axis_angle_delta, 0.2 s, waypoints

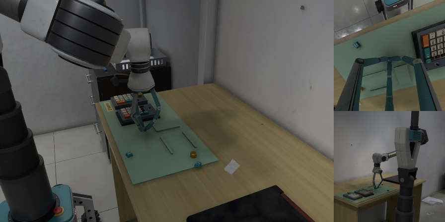R 440 -183 43, 0 0 -100, 76 65 0, 13, tips 0 -13 200, 12 7 199, -10 6 199. Base. Camera 222 -960 528, 32 82 -47, 93 -37 -2

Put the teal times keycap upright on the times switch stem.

position: 0.7 2.0 1.9; rotation: -0.04 0.15 0.99 16.2; gripper: 0.0; thumb: 0.0 0.3 -0.1; index: -0.5 -0.5 -0.2; middle: 0.3 -0.2 -0.1
base: 0.0 0.0 0.0
